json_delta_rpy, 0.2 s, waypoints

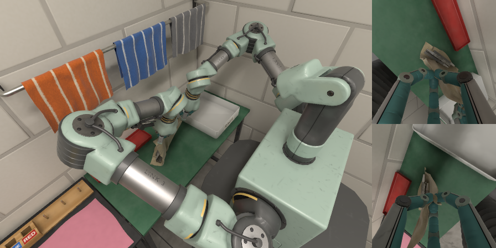R 487 -138 998, 34 0 -94, -94 0 -34, 1, tips 0 -9 143, 8 4 143, -8 4 143. L 465 28 1019, 34 -1 -94, 94 0 34, 0, tips 0 9 143, 5 -3 142, -5 -3 141. Base. Camera 49 362 1625, 45 -53 -72, -78 -62 -3

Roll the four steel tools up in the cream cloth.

{"right": {"position": {"x": -10.8, "y": -1.9, "z": -3.8}, "rotation": {"roll": -0.2, "pitch": -0.4, "yaw": 0.0}, "grip": 0.19, "thumb": {"thumb_x": 0.0, "thumb_y": 22.7, "thumb_z": -16.1}, "index": {"index_x": -29.3, "index_y": -16.2, "index_z": -26.4}, "middle": {"middle_x": 29.5, "middle_y": -16.1, "middle_z": -26.4}}, "left": {"position": {"x": -8.7, "y": -2.0, "z": -3.2}, "grip": 0.19, "thumb": {"thumb_x": 0.0, "thumb_y": -23.2, "thumb_z": -16.3}, "index": {"index_x": -27.1, "index_y": 15.7, "index_z": -25.1}, "middle": {"middle_x": 26.3, "middle_y": 15.8, "middle_z": -24.8}}}
